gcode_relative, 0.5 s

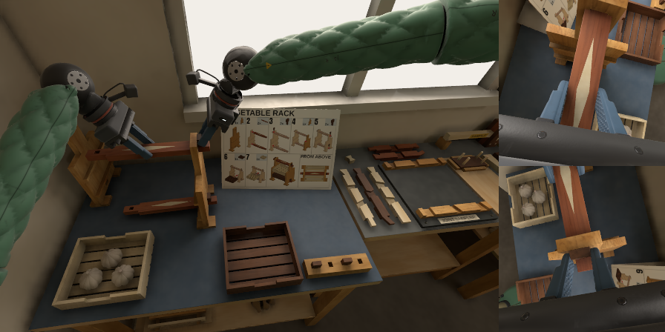R 824 300 314, 3 51 -86, 100 -7 0, 25. L 834 447 292, -3 -49 -87, -100 6 0, 37. Camera 327 294 711, 67 -17 -72, -22 -98 2

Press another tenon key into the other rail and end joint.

T1 G91 G1 X-0.5 Y0.0 Z-11.6 A0.0 B0.0 C0.0 S0.0
T2 G91 G1 X-0.3 Y-0.2 Z0.4 A0.0 B0.0 C0.0 S0.0
